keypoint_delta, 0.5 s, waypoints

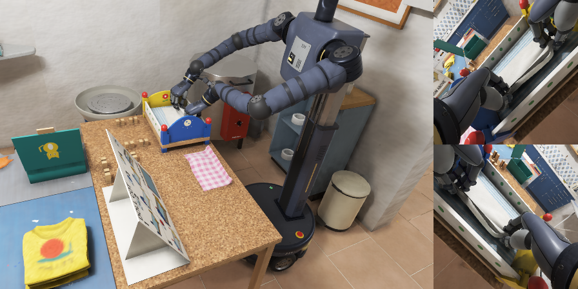R -108 782 1388, -1 100 -1, -76 -2 -65, 0, tips 16 45 125, 21 59 125, 4 56 127, -13 51 122, -28 54 110. L -36 780 1239, -1 100 0, 98 1 19, 0, tips 17 -38 123, 20 -55 125, 4 -50 126, -13 -47 122, -28 -49 109. Base. Camera 859, 6 58 81, 99 -11 0

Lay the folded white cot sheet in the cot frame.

R497496500534500529467499471t498472499i500517501m500520498r501522500l500522500 L498496499541500507459499492t498522502i500479501m500479498r499471500l499473500 B500500500
